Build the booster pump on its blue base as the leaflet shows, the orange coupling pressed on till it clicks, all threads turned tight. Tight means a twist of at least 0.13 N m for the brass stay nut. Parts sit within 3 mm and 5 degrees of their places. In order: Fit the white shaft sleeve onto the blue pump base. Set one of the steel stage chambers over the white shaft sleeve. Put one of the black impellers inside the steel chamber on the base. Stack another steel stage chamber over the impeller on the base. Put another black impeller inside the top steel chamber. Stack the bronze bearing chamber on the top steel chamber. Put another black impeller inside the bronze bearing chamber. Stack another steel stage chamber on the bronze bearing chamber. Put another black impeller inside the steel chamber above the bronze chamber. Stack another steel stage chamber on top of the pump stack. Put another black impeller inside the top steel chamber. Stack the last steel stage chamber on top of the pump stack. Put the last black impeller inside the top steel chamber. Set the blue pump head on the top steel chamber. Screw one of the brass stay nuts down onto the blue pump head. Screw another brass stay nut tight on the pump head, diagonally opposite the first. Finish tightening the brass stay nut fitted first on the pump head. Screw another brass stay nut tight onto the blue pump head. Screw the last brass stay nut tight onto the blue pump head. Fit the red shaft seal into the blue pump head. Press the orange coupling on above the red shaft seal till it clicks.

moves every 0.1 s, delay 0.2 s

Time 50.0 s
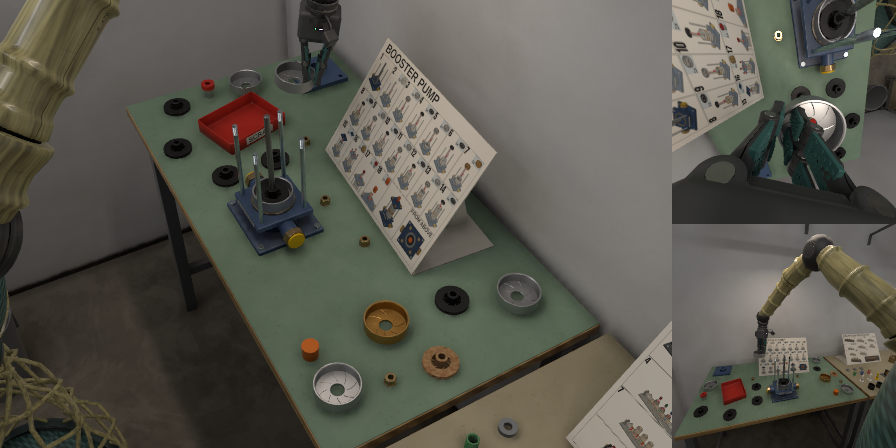C545 R483709565485599499402485489011e440579485

R480479461498487504500
R484482468498489504500
R488487476499492503500
R492491484499495502500
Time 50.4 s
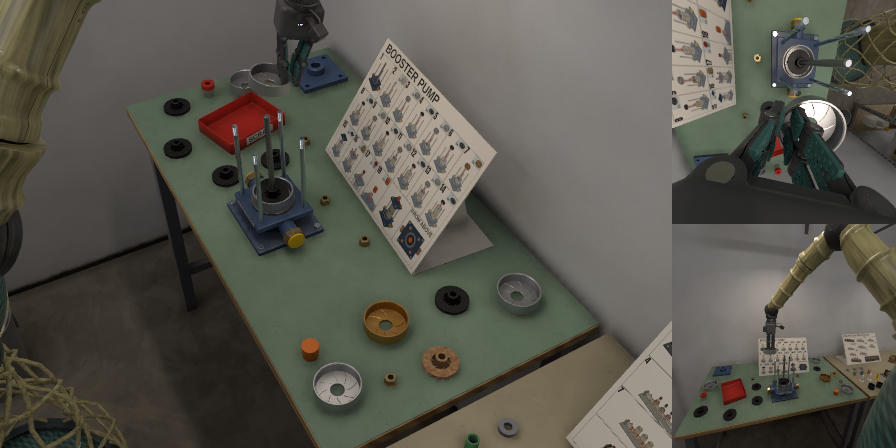C545 R475700549481598495406480472011e439567471

R496495492499497501500
R498498498499499501500
hold
hold
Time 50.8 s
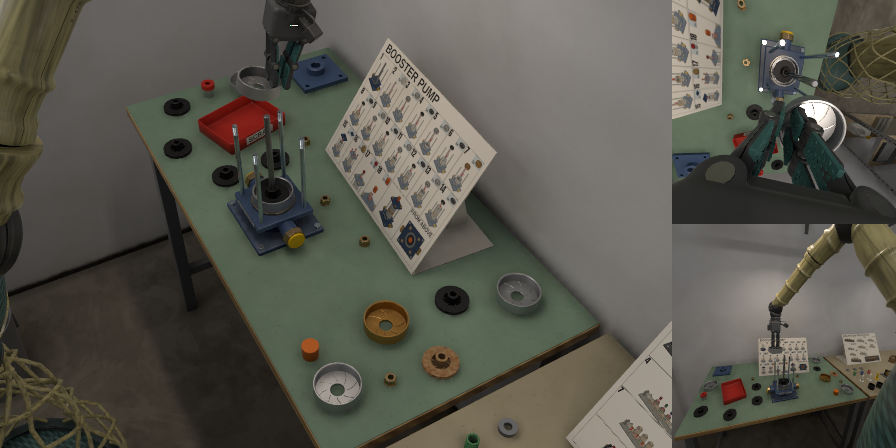C545 R472697543480598492409478465011e439564467

hold
hold
hold
R505498487
R509497474
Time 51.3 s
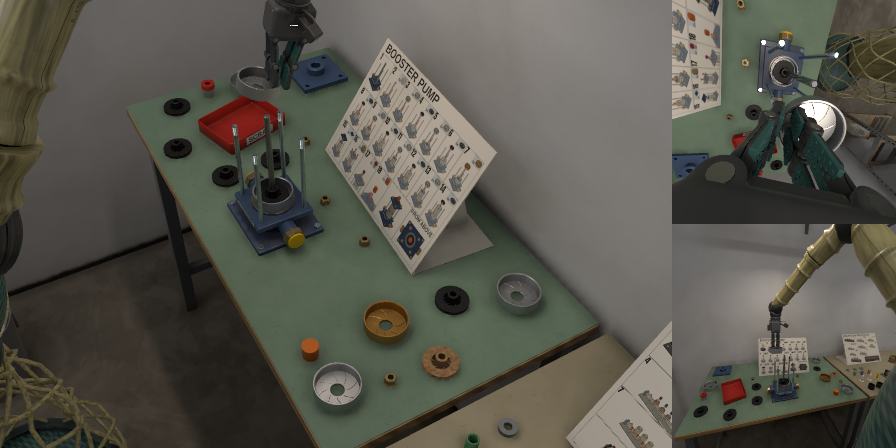C545 R472698543479598492409478465011e439565467

R511498469
R510503472
R506514484
R502525494
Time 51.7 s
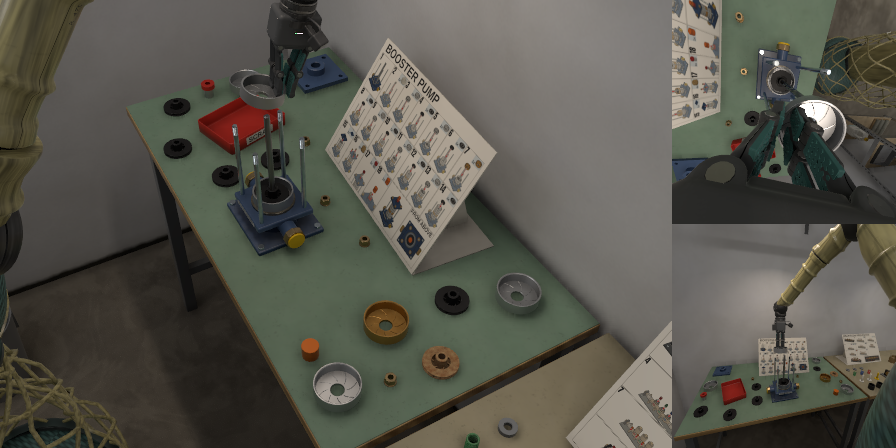C545 R476697533479598493409478465011e442562459

R500531499
R500532500e510515516
R499535499e511517518
R499539500e513520518
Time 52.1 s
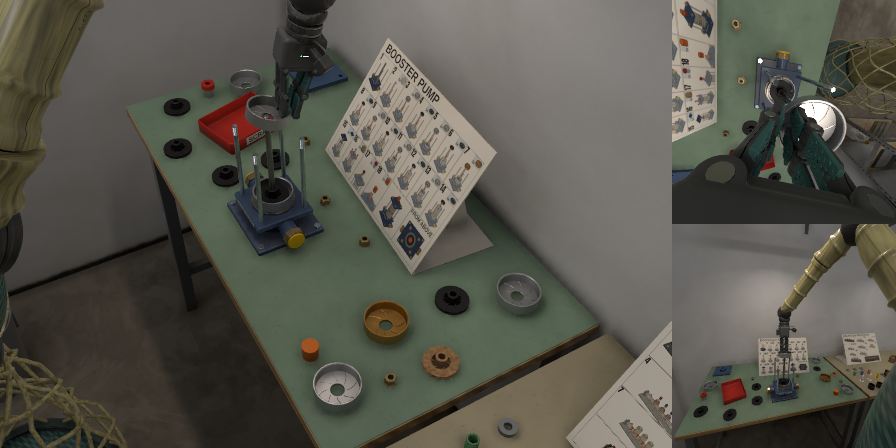C545 R477709531479597492409478465011e446567464

R499542500
R500543500
R500543500
R500541500
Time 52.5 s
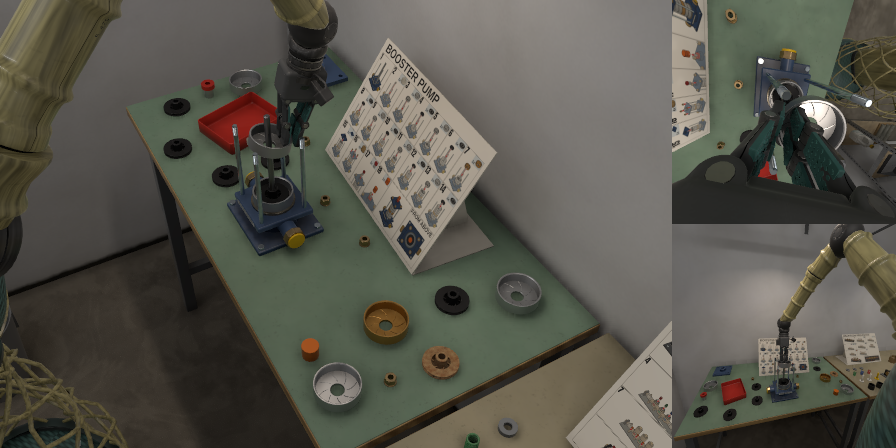C545 R477729531479597492409478465011e452577472

R499534499
R499526499
R499518500
R499512500
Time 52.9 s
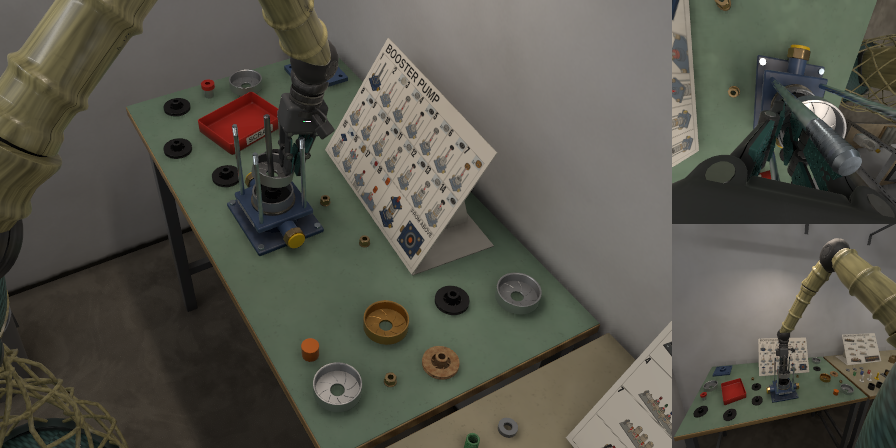C545 R477743531479597492409478465011e458587478

R499506500
hold
R500498500
hold
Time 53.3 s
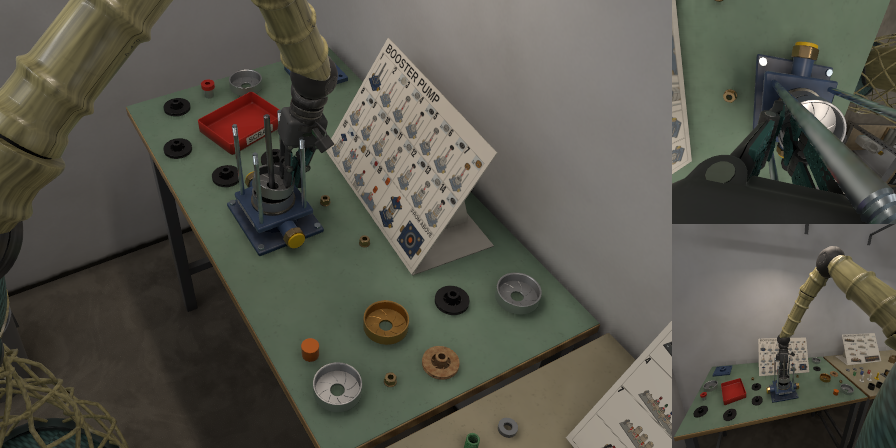C545 R477748531479597492409478465011e459590480

R500499500500500500519
hold
R499499500
hold
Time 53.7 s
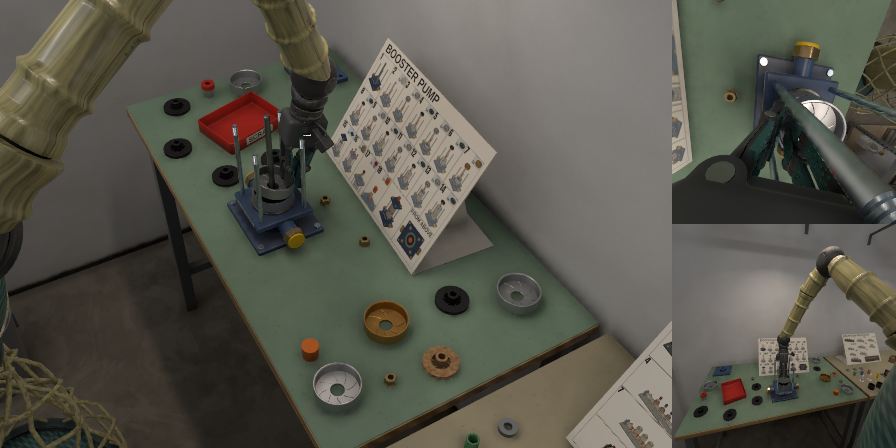C545 R477748531479598492409478465011e459590480

hold
hold
hold
hold
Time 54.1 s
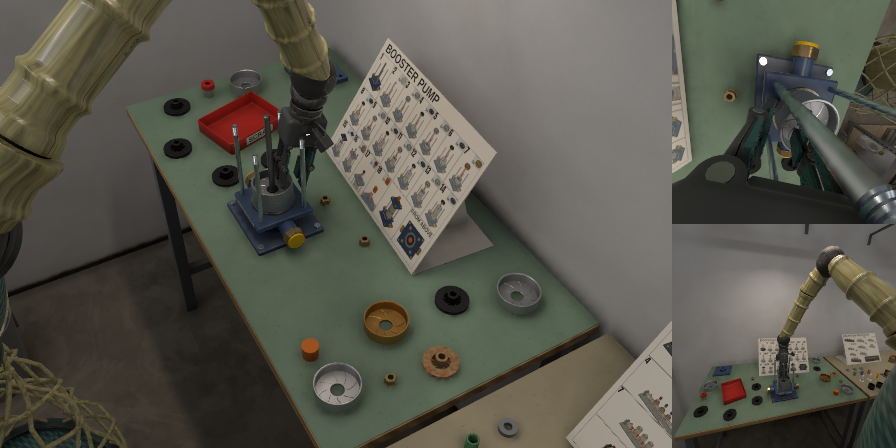C545 R477748531479597492409478465030e459590479

hold
R502490501
R504481502
R508478504
R510481505
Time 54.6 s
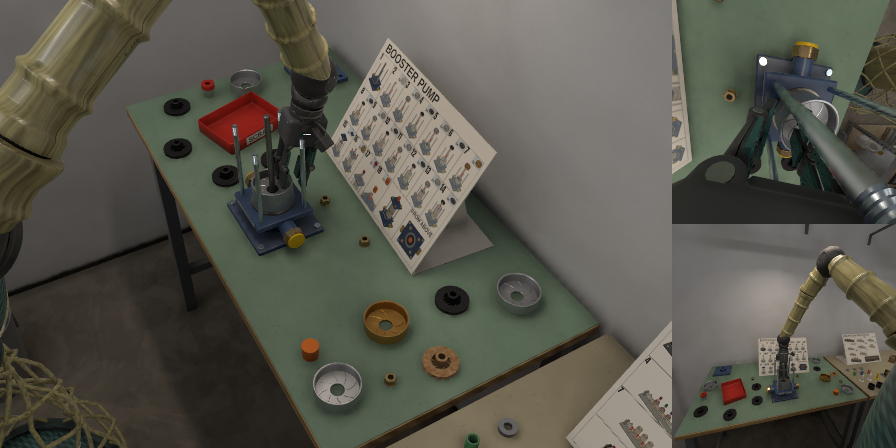C545 R478746531479598492409478465030e458587478

R515483509
R520485511e500500500
R526483516499502500500
R529483521497507499500
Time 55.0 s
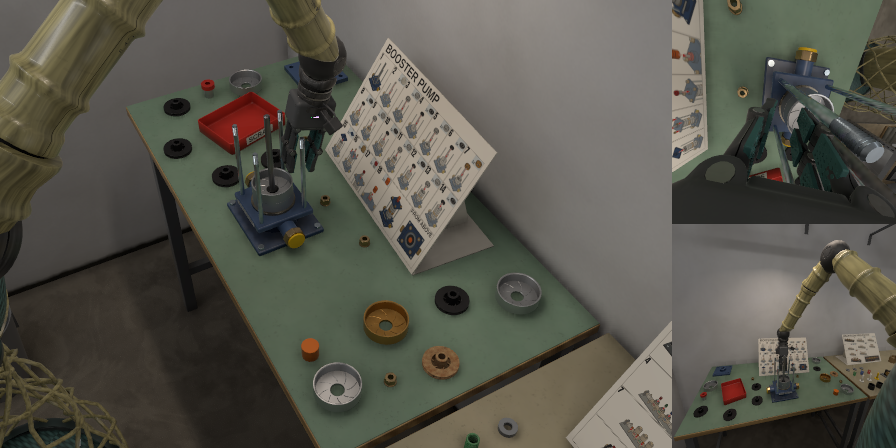C545 R483737534479598492409478465030e458585476

R523493524492519496500
R513506526488531494500
R505514529484538495500
R503516529483541497500
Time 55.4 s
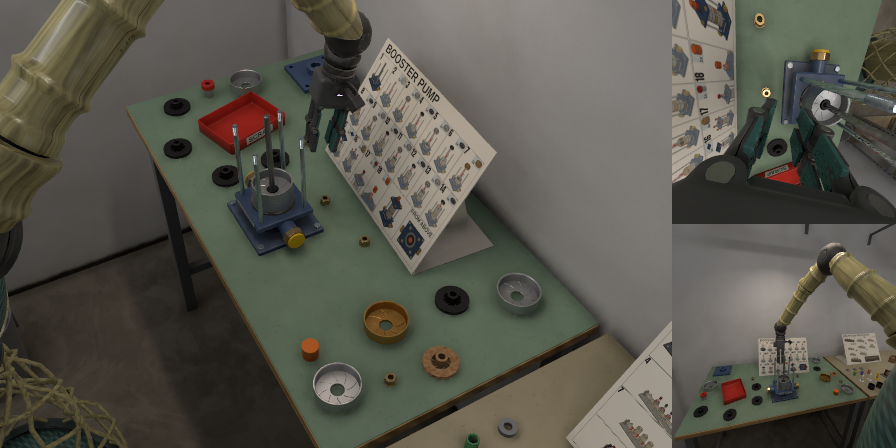C545 R494733543480597489403479486030e453591487

R501517527482541500500
R498518525483541503500
R492519525484542506500
R487519523485542509500
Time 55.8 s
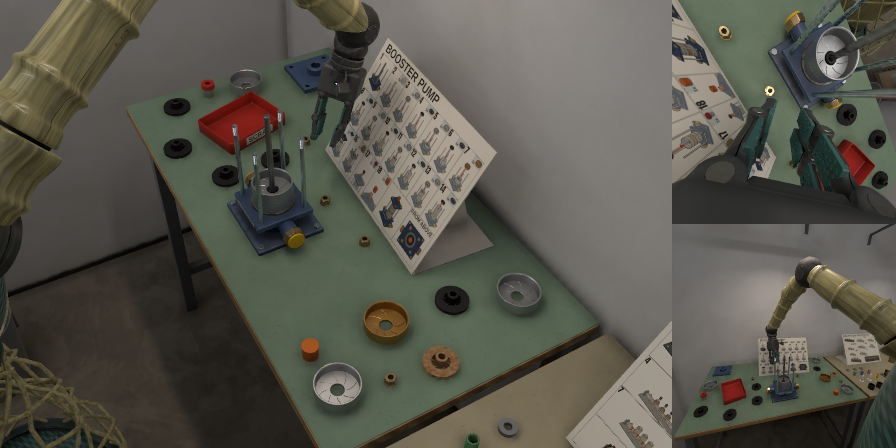C545 R495740555472593478414485548030e448609505

R483519520487542512500
R480518517489542514500e518529499
R476517513492542515500
R473516510494542516500
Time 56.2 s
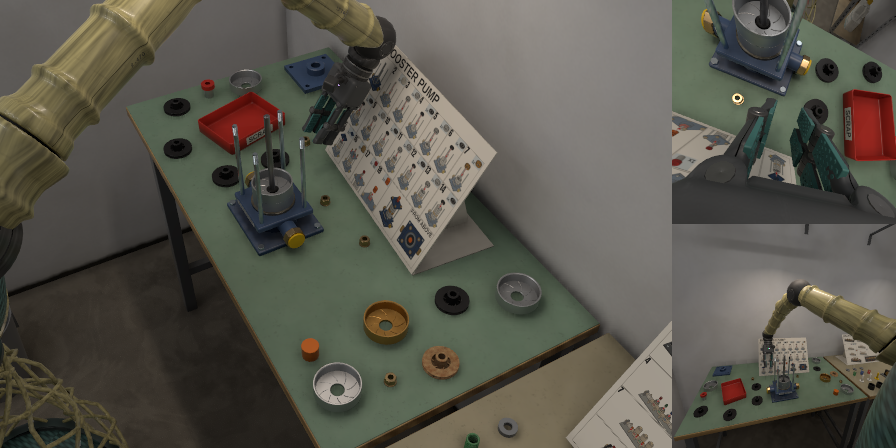C545 R488748564446583484460492591030e454626508

R474513507497539516500
R477511505500535515500
R480509504501529512500e519494481
R483507503502524510500e515495484
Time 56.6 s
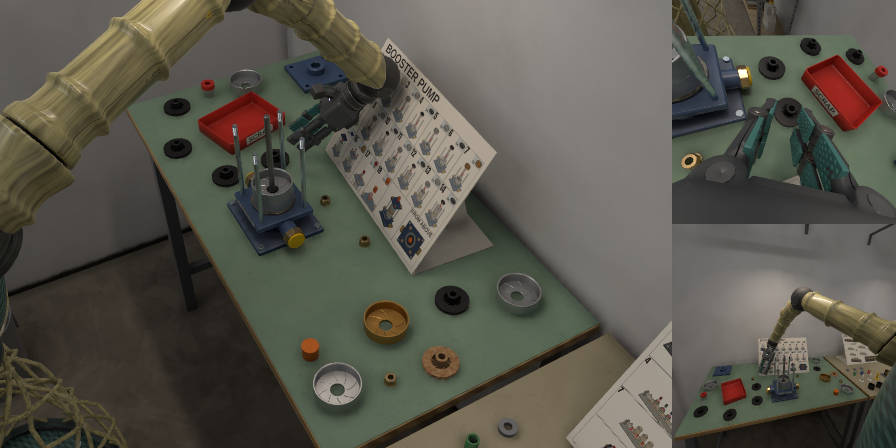C545 R478755569428567516519497598030e463627502

R487504502502517507500e513496486
R491503501502512504500
R496501500501506502500
hold
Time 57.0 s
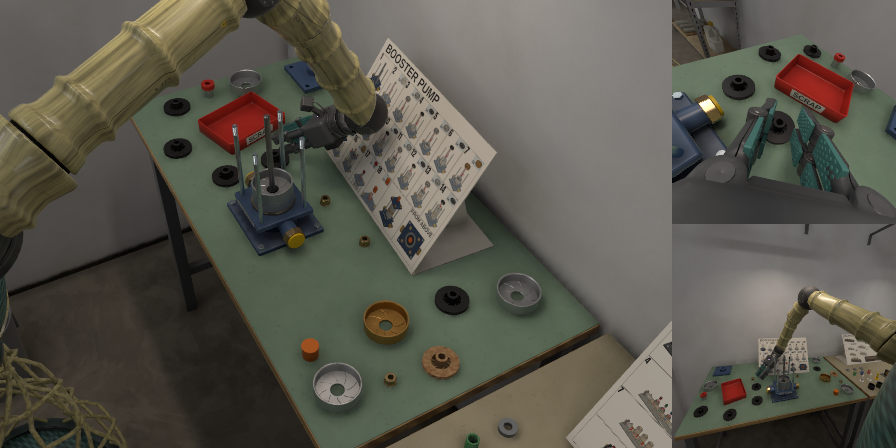C545 R471757570428557540548500587030e468625496

hold
R499500500
hold
hold
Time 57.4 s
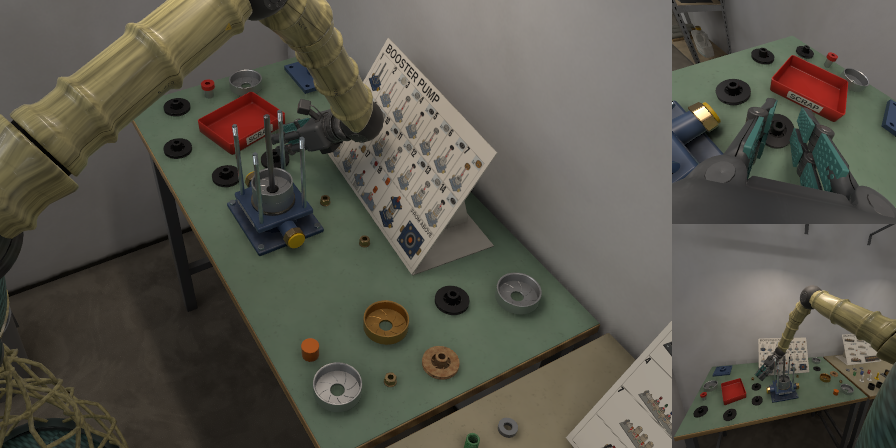C545 R471758570429556542551500586030e469625496

hold
R491509505500501500506
R484518509
R482521509500500500500
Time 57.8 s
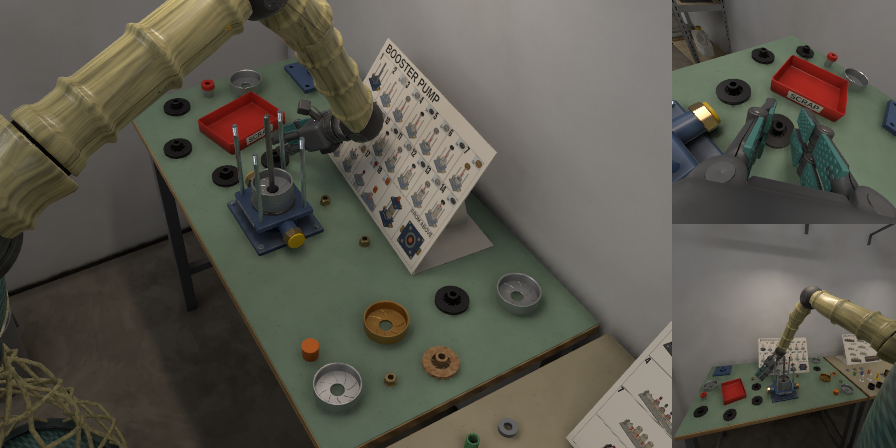C545 R470759571429556543552500586033e468626496

R487517508
R492509505
hold
hold
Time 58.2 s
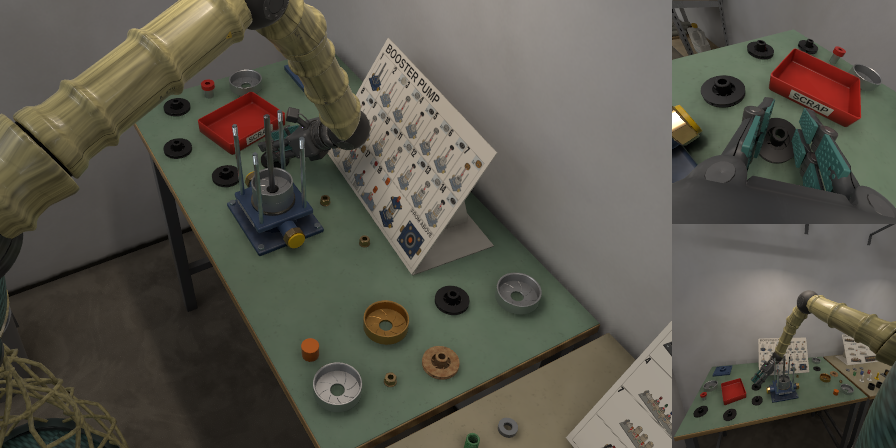C545 R464767574429556543552500586036e468632499

hold
R500500500500500500476
hold
hold
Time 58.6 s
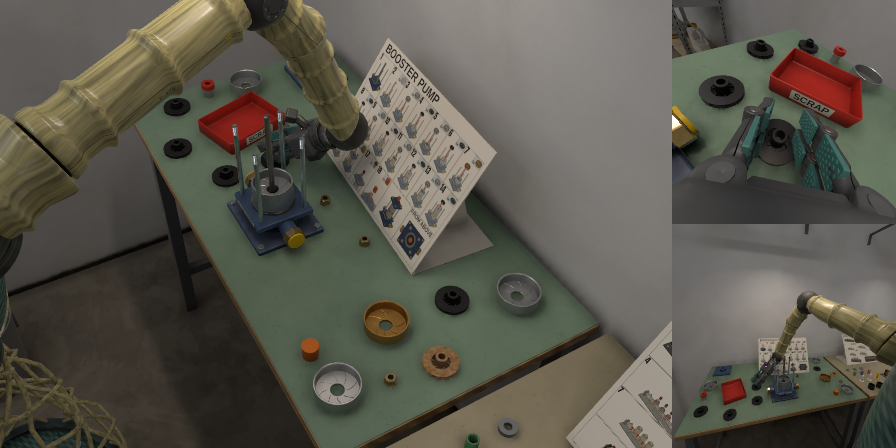C545 R464767574429556543552500586030e468632499

hold
R500496500
R501482499
R504465496500501500500e495469492
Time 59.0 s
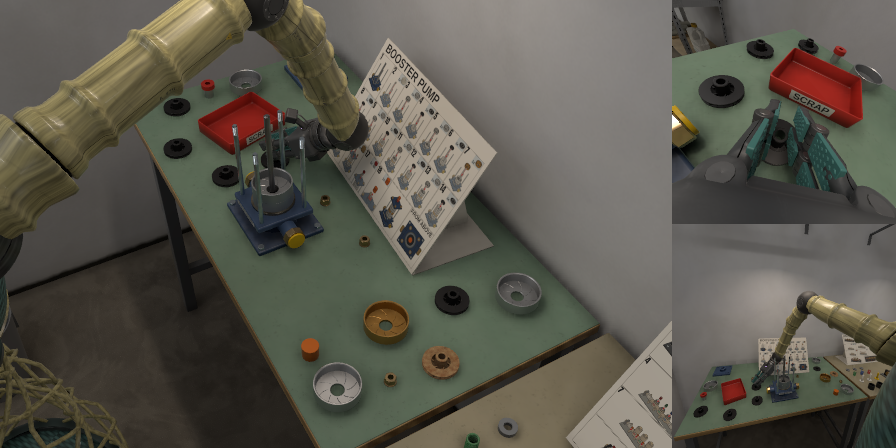C545 R464766574429556543552500586020e468631499

R513452487500504500500e497457483
R522445479500506500500
R530444474500508500500
R533446472500508500500
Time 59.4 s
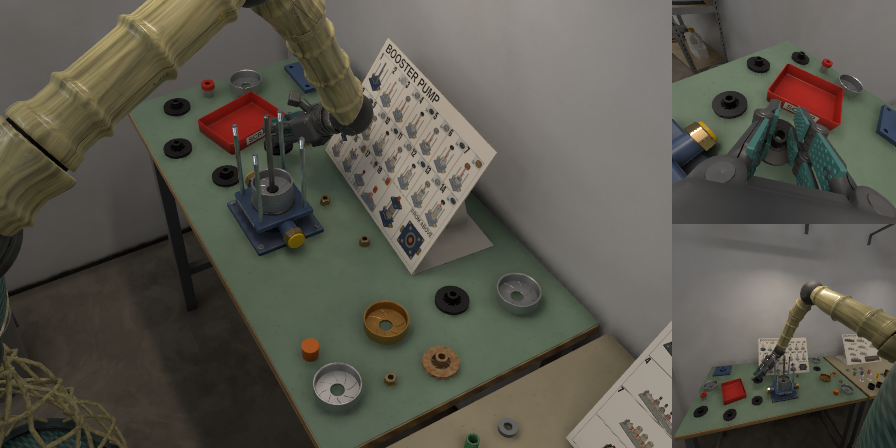C545 R469748569432556547557500582020e467615491

R534447471500509501500e501457464
R533446470500509501500
R530448466500509500500
R528452460499509500500
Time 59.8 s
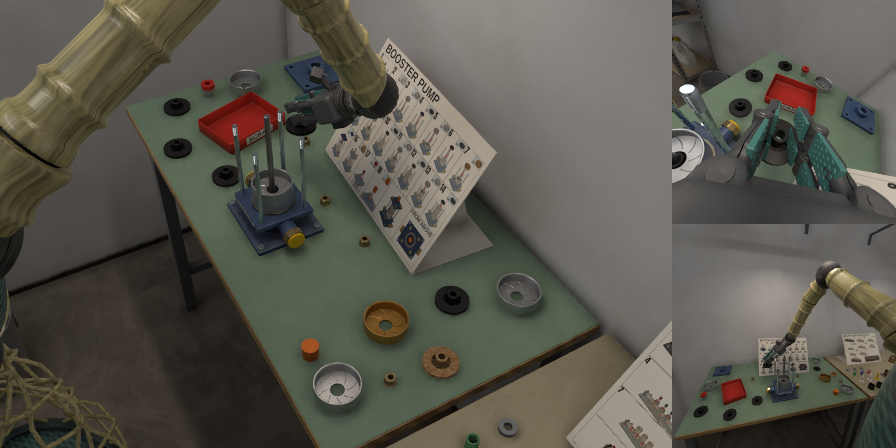C545 R484724557439556556567500574020e468595475

R521461453500509500500e495464458
R513470448500508500500
R500476447500508500500
R488478449499508501500e486467458
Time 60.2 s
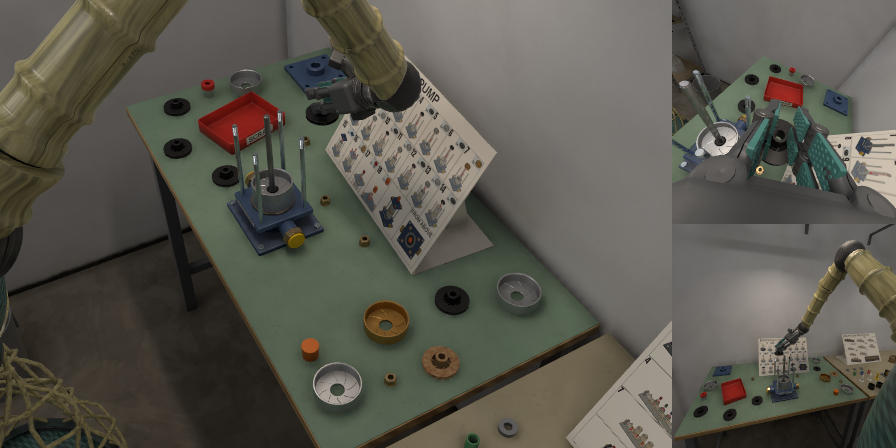C545 R493707537447556564577499564020e466579456

R473480458499508500500e479467464
R462482468499508500500e474468469
R460486478499506500500e476474476
R465489485500504500500e480480482
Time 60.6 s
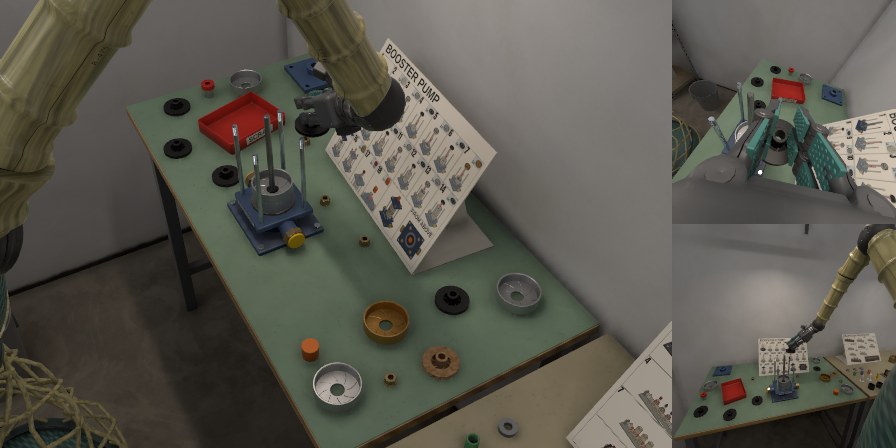C545 R482698517457556571585500552020e458565439

R475493490500503500500
R483496493
R491497496500501501500
hold
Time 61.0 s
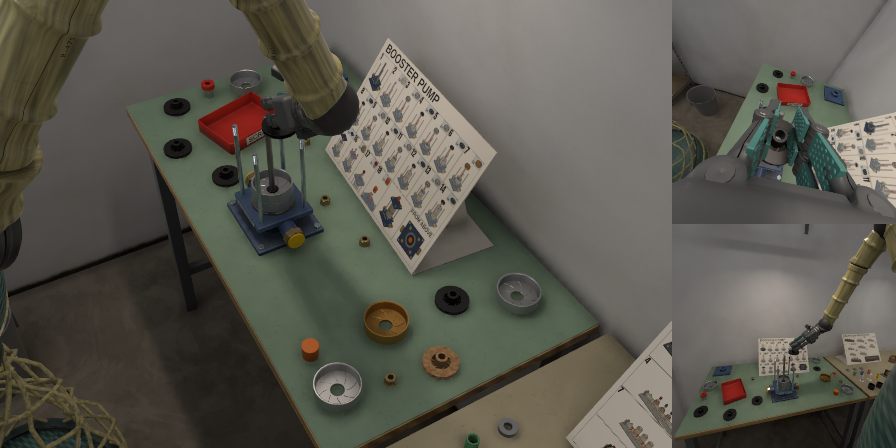C545 R472695513460556573587500549020e452558432

hold
hold
hold
hold
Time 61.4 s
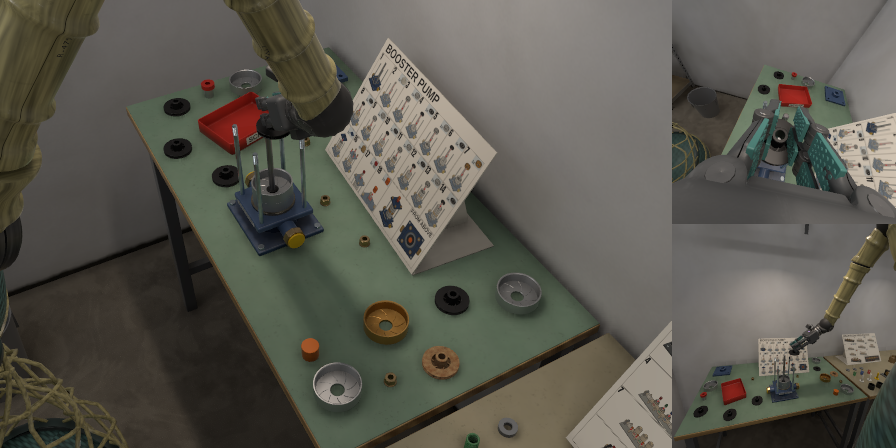C545 R472695513460556573588500548020e451558432

hold
R495501512
R492502523
R491502525
R492501521
R493500516e496501512
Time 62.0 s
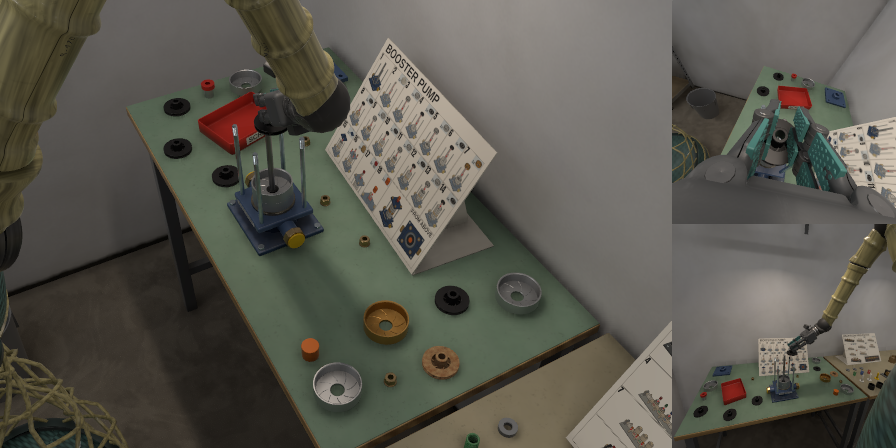C545 R470696519460556573588500548020e452559436

R495501512e497501511
R496504509e501503507
R498506506e504504504
R499508503e506505503
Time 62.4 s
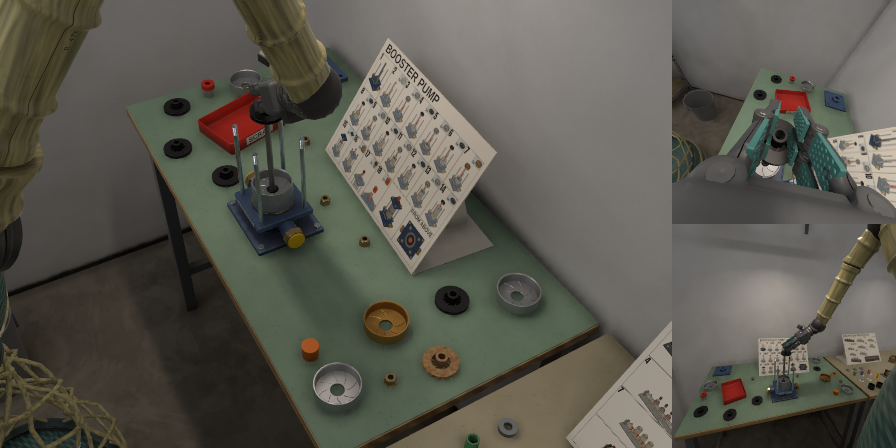C545 R467696526460556573588500548020e451560440

R499508501
R499510500
R499513500
R500519500
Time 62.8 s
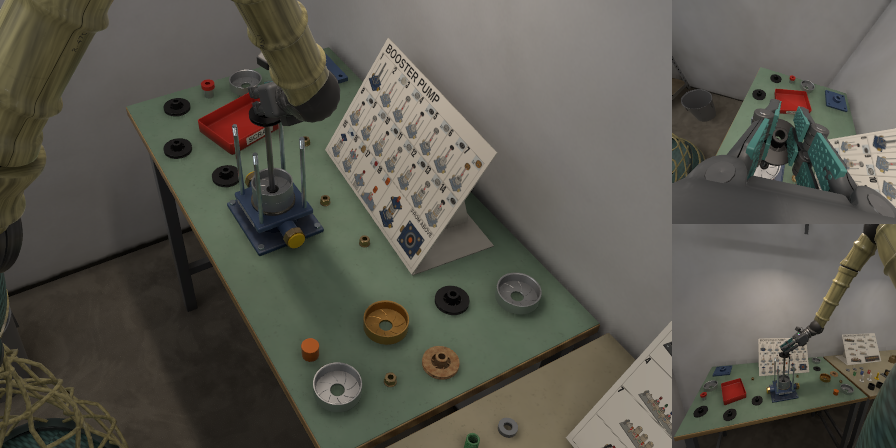C545 R467700527460556573588500548020e454562441

R500524500
R500530500e520520511
R500536500
R499541501
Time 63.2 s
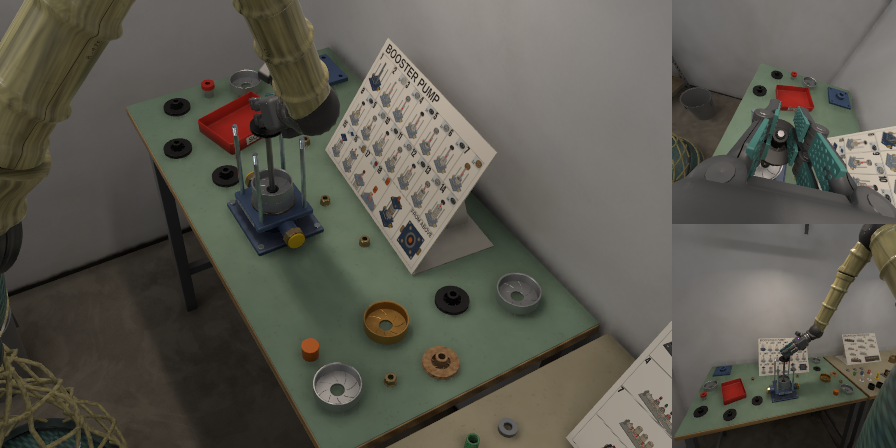C545 R467710527460555573588500548020e461569444

R500544500
R500546500e526535516
R499544500e523535517
R499537500
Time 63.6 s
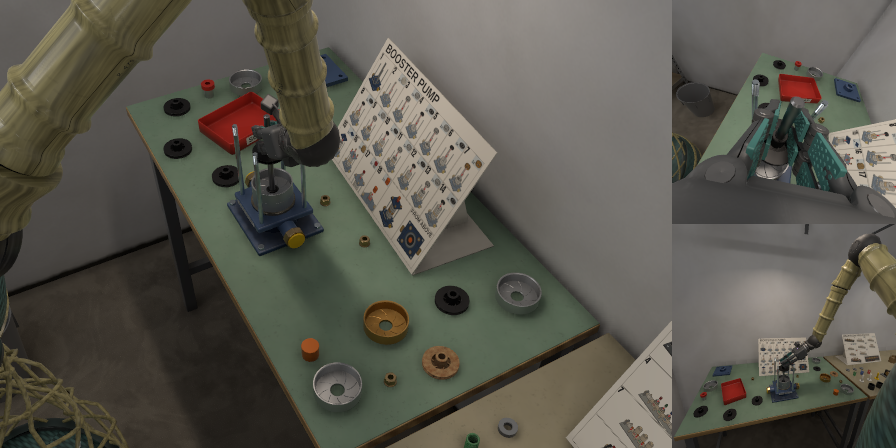C545 R467727527460555573588500548020e473584450

R499528500
R500520500
R500514500499500499500
R499507500
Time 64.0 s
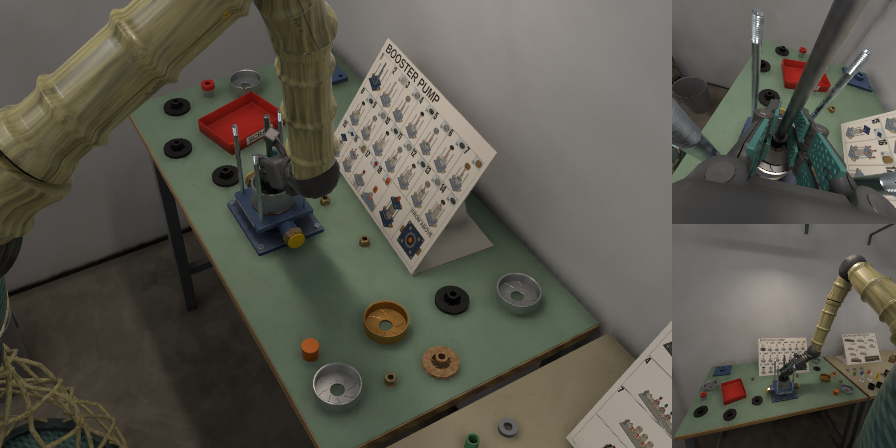C545 R467742527460555573588500548020e481595454

hold
hold
hold
R500500500
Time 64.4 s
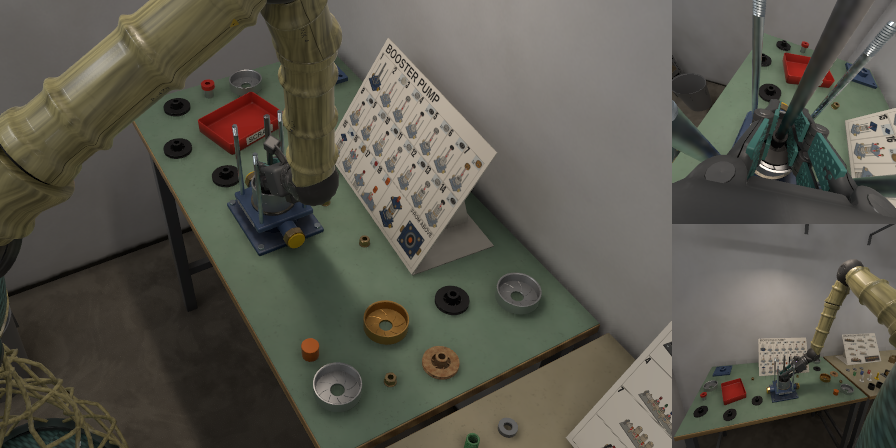C545 R467744527460556573588500548020e481596454

R500500500500500500510
R500500500500500500509
hold
hold
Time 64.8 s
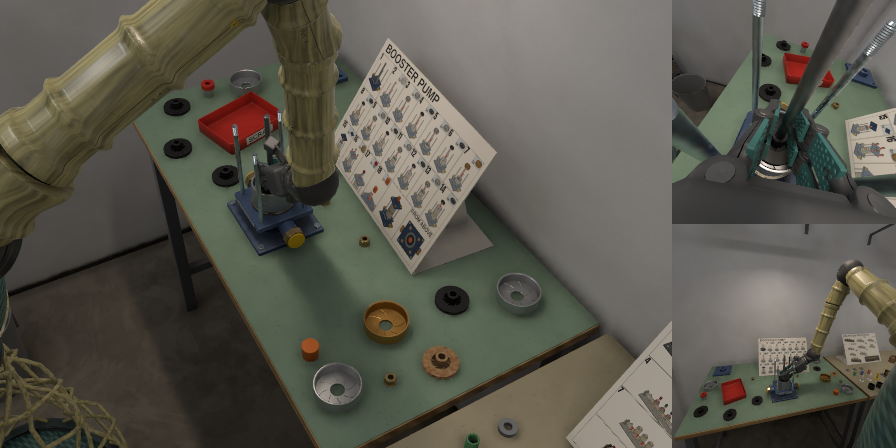C545 R467744527460556573588500548025e481596454

hold
hold
R504491491
R510482482
R513477474e492478481
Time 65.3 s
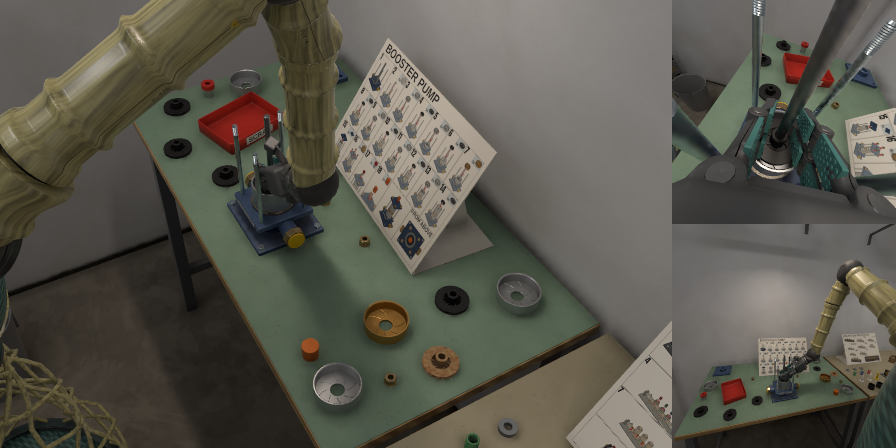C545 R467744527460556573588500548030e481595453

R514477471e491478481
R516476469e491478479
R519477468499501500500e490478478
R522488470495510498500e489480481
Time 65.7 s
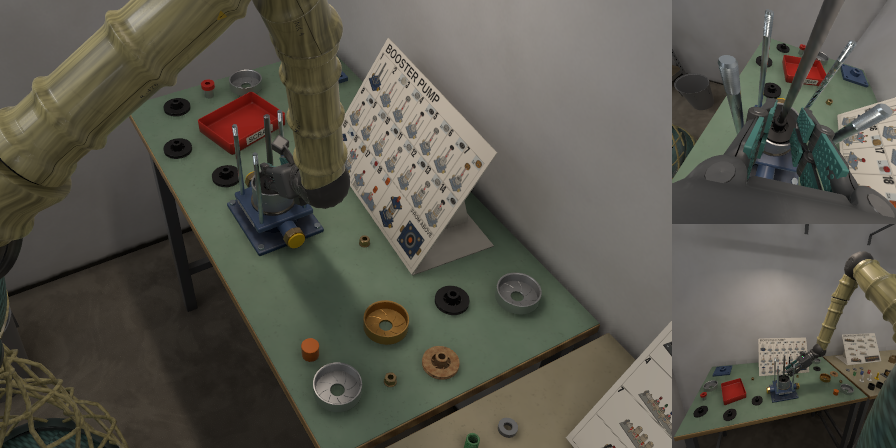C545 R473734515460556573588500548030e478586444

R523501472490519496500e489482486
R525511474486527495500e488484495
R528518473482533496500e484486508
R531522470479538499500e479489527
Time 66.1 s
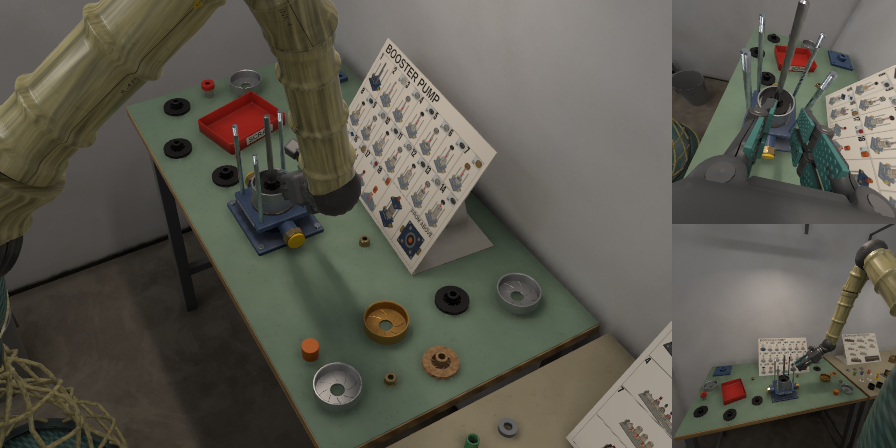C545 R483731502476564573595500531030e473578437

R534524468477541501500e474492544
R534524467477542504500e476498547
R533524467478542507500
R533523466479542511500
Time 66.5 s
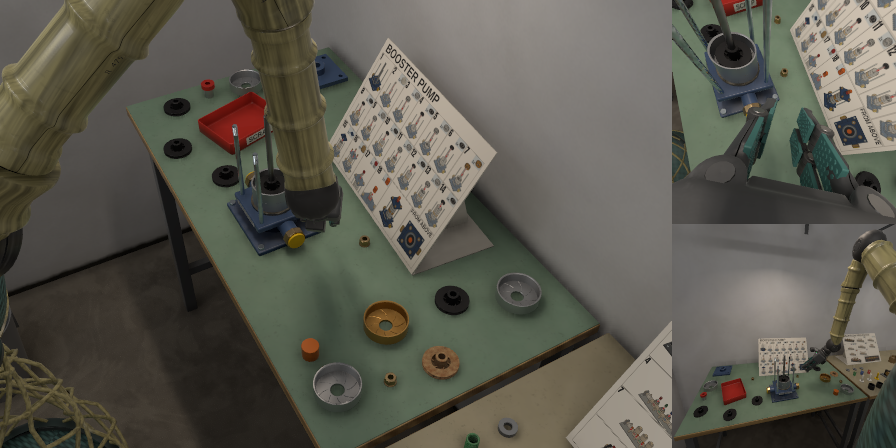C545 R497740490513584553597501475030e465575451

R532523467481541513500
R529521469485538514500
R525519473488534514500e539523453
R520515478491529513500e533524458
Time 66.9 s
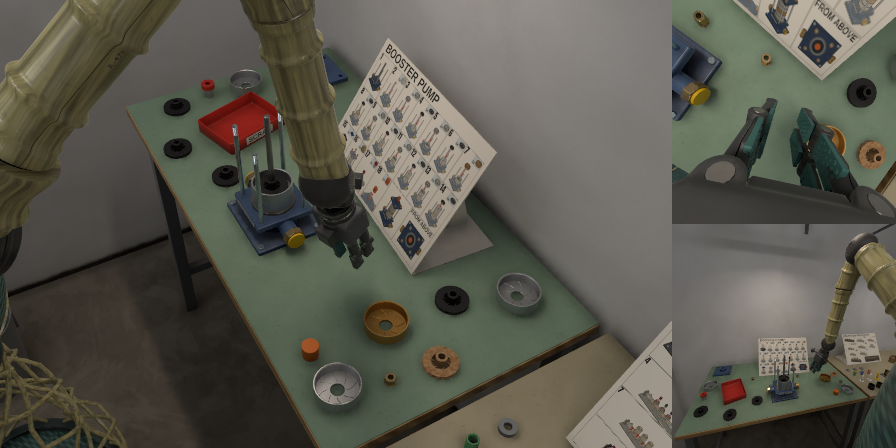C545 R511750475518597517566501424030e473581443

R516512484494523511500e525522468
R511508488497516508500
R507505492498511506500e514513480
R503503496499506503500e508508488
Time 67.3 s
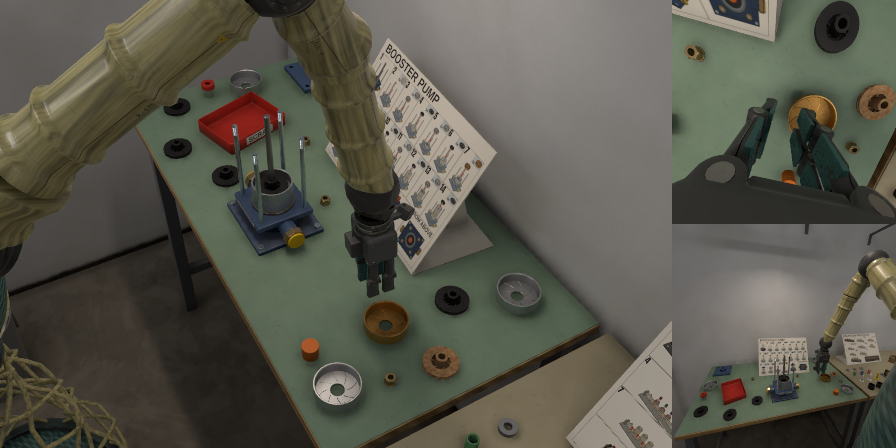C545 R519756467504600501531500405030e485590427

R501501499e503503496
hold
hold
hold
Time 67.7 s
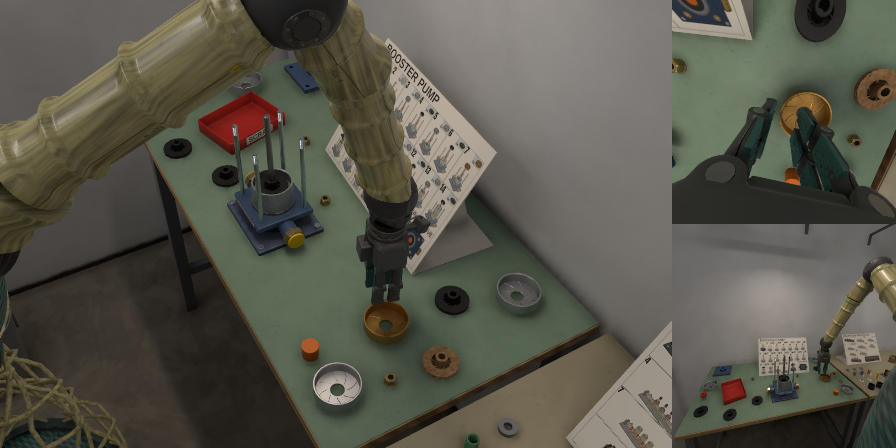C545 R521758465500600500524500403030e487592424

hold
hold
hold
R499499500
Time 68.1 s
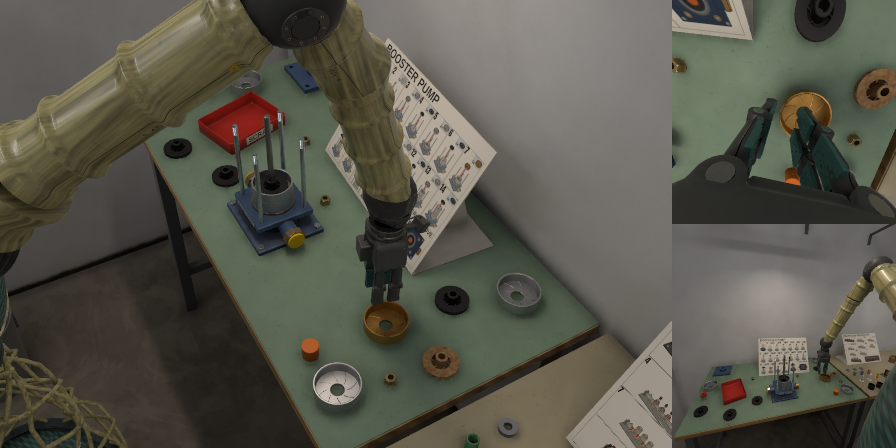C545 R521758465500600500524500403030e487592424

hold
R500507500
R500520500
R500527500
R500525500
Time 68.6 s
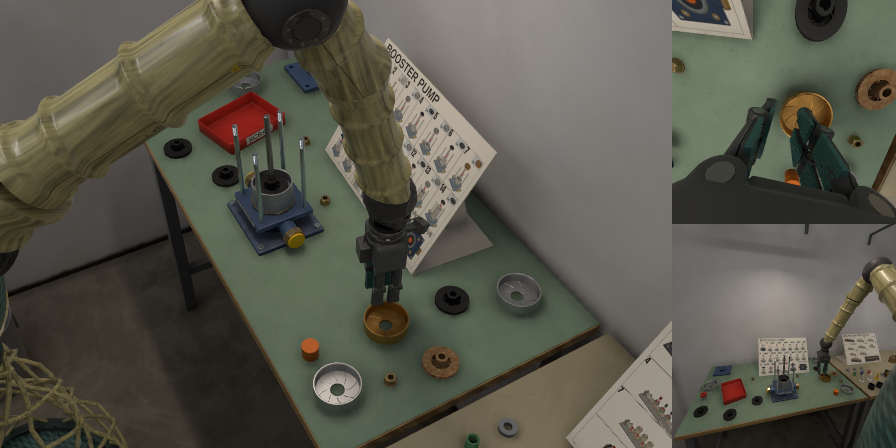C545 R521761465500600500524500403030e489595426

R500516500
hold
hold
hold
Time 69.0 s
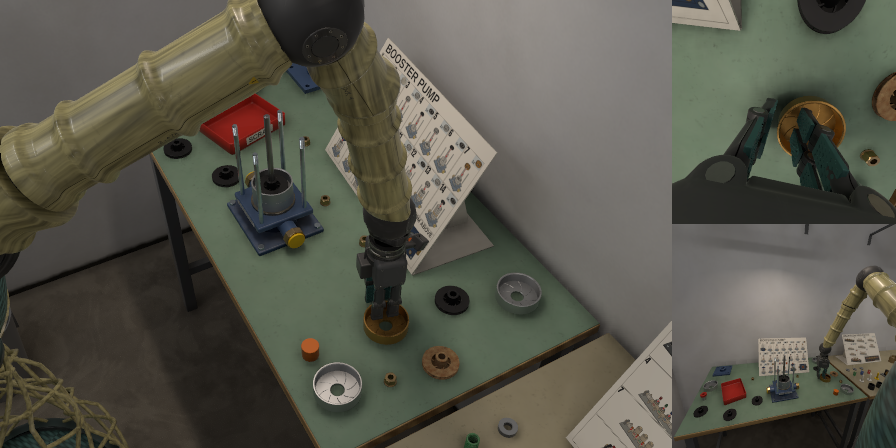C545 R521769465500600500524500403030e492600429

hold
R499500500500500500470
hold
hold
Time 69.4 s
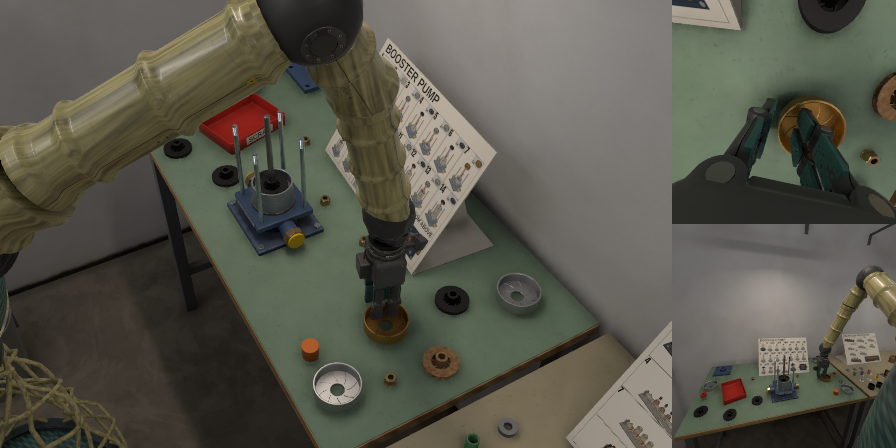C545 R521769465500600500524500403029e492600429

hold
hold
hold
R499490501
